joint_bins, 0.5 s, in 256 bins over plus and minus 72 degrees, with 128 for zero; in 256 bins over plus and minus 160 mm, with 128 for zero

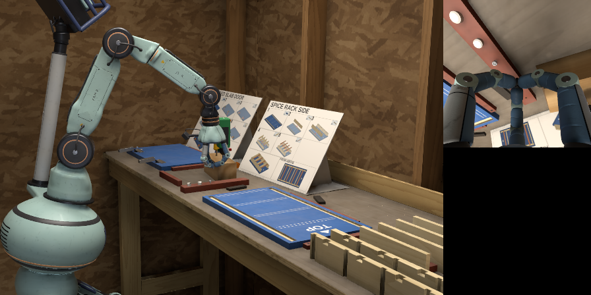R joints 18 7 109 4 50 -49, 405 -132 68, 5 -2 -100, 87 48 4, 5, tips 0 -11 132, 9 5 132, -9 5 132. Torso joints 162. Base. Camera -548 -1992 548, 46 87 -19, 88 -47 0

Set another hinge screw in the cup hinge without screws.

103 99 159 123 102 169 0 128 128 128 128 128 128 128 128 128 128 128 128 128
